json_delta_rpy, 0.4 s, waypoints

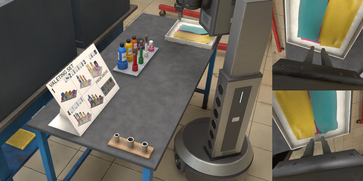R 468 -76 133, 13 -10 -99, 78 -60 17, 24. L 602 94 133, 14 -10 -98, -78 60 -17, 24. Base. Camera -1427 943 1110, 77 -20 -60, -25 -97 0

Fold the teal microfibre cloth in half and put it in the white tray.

{"right": {"position": {"x": -14.8, "y": -9.2, "z": 16.9}, "rotation": {"roll": 0.3, "pitch": 1.2, "yaw": 2.7}, "grip": 0.65}, "left": {"position": {"x": -17.8, "y": 5.3, "z": 16.7}, "rotation": {"roll": 0.8, "pitch": 1.4, "yaw": 2.2}, "grip": 0.60}}
